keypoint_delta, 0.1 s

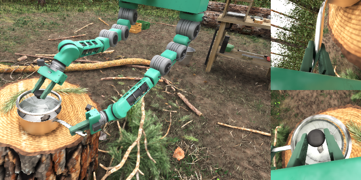R -391 466 618, -44 64 -63, -89 -20 42, 40. L -241 579 520, -79 4 -61, -2 100 10, 13. Camera 1252, 4 55 84, 100 -7 0

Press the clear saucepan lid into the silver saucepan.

R503501491493498504510502494 L499499500500497500500507501
